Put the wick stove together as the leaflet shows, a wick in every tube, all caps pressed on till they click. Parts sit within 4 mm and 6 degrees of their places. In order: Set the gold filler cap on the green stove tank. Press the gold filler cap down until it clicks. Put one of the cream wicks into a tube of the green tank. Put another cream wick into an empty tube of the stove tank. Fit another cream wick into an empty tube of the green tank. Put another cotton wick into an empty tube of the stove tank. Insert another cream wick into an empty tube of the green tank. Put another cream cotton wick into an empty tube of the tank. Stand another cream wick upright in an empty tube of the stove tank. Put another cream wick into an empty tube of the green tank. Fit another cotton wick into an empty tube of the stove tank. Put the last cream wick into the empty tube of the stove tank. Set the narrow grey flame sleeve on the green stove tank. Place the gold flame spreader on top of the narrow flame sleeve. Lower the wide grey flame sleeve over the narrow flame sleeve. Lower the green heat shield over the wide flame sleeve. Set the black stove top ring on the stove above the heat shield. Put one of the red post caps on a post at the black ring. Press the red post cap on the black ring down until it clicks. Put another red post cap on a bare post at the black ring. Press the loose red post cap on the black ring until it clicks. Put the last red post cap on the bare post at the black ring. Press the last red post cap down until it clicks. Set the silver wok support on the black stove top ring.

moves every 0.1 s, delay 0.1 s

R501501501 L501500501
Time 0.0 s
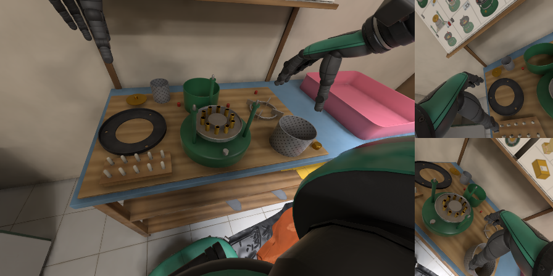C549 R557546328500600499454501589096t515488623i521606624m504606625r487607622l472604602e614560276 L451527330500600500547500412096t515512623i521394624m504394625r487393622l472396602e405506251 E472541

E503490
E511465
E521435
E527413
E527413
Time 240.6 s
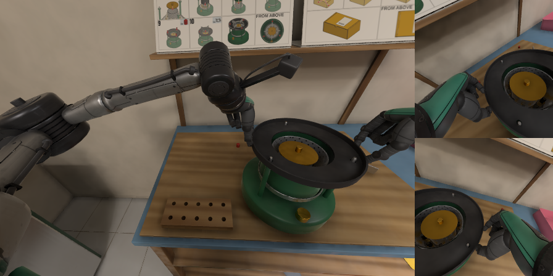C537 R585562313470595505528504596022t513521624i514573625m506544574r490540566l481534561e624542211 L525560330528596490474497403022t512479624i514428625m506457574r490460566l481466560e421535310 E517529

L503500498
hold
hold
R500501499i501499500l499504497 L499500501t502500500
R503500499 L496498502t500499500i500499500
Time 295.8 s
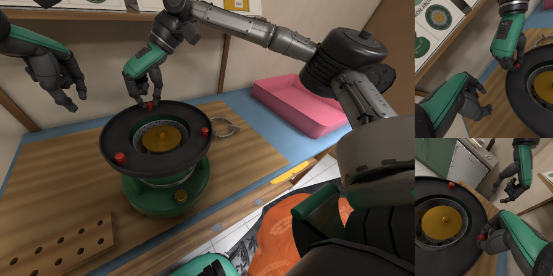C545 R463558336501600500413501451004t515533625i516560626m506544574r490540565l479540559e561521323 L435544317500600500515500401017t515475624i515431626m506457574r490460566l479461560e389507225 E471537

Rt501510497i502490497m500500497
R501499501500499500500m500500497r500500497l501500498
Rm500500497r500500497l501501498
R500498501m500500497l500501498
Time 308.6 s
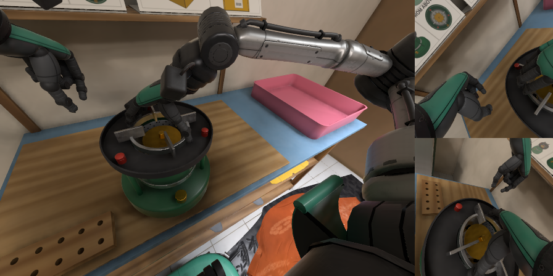C545 R476561313499600500404499526096t515475616i522617617m505619618r489616617l472609599e585520315 L435544317500600500515500401017t515475624i515431626m506457574r490460566l479461560e389507225 E471537

Rt499502501i499496502m500498501r500498501 L496491497t500508500i500492499
R500502501t500500499i500501500m500501500r500501500 L488490491t500513500i500487500
Rt500499499i500501499m500501499r500501499l500502499 L480492485t500517500i500483500
R501502501t501498498i500501498m500501498r500502498l500503498 L471494478t500518500i500483500
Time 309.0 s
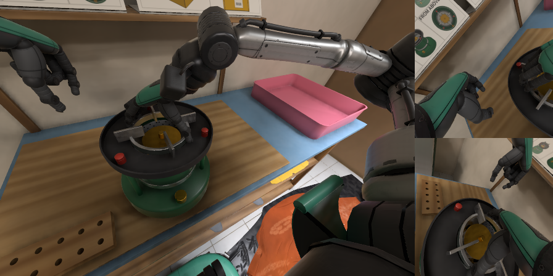C545 R475561312499600500403499526096t516474616i522619617m505621618r488617616l472610598e585519315 L430541314500600500515500401036t515488624i515418625m506457574r490460566l479461560e387508220 E471537

R501502501t497497498i500502498m500502498r500502498l500503498 L466495473t500518500i500482500
Rt497494495i500506495m500506495r500507494l500504496 L466496473500500500500t500518499i500486500e489511461
Rt498490490i499510492m500509492r500510491l498513486 L469497476t500513498i500488498
Rt500491490 L477498483
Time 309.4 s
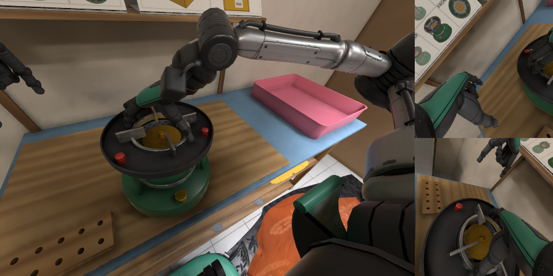C545 R476562312499600500403499526096t514467610i522625611m505626612r488624610l472615594e585520315 L417539303500600501515500401068t515510624i515398625m506457574r490460566l479461560e382512206 E471537

R501499502t501496495r499507494 L486500489
R501493502 L493500495t500501500
R502486503t501501501 L497500499
R507479508
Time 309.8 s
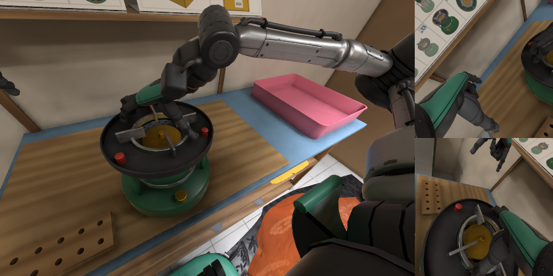C545 R476559313499600500404499526096t515463605i521630607m505630608r487631605l470623586e585519314 L413539299500600500515500401073t515513623i515394624m506457574r490460566l479461560e382514201 E471537

R514476515
R525477526 L501500501
R533482534500500499500
R538486539m499500500e523508485
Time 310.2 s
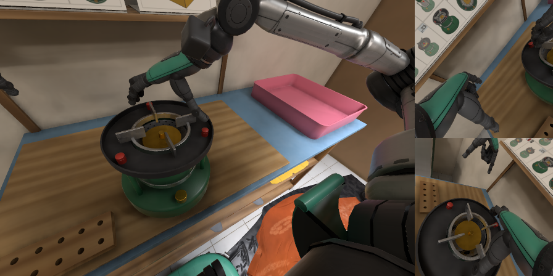C545 R484550321499600500404499526096t515464606i521630607m505630608r487631605l470623586e591521311 L412539299500600500515500401072t515512623i515394624m506457574r490460566l479461560e382514201 E471537

R539488539e519507486
R539488539e517507487
R538489539500500499500e513507490
R538490540e510506492
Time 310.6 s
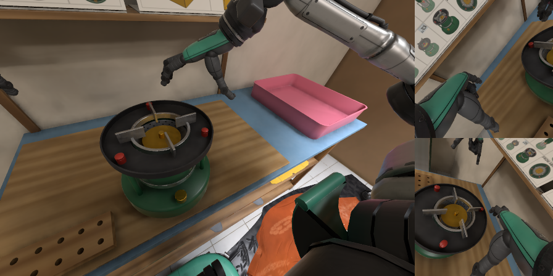C545 R499545337500600500403500526096t515464606i521630607m504630608r487631605l470623586e599524305 L412539299500600500515500401072t515512623i515394624m506457574r490460566l479461560e381514201 E471537

R538491540e507504494
R537491538
R533492534500500499500
R526495526
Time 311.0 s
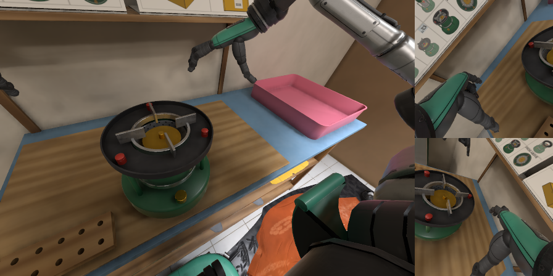C545 R514542351501600500403501526096t515464606i521630607m504630608r487631605l470623586e601526303 L412539299500600500515500401072t515512623i515394624m506457574r490460566l479461560e381514201 E471537

R517497518
R509499510
R504500505
hold
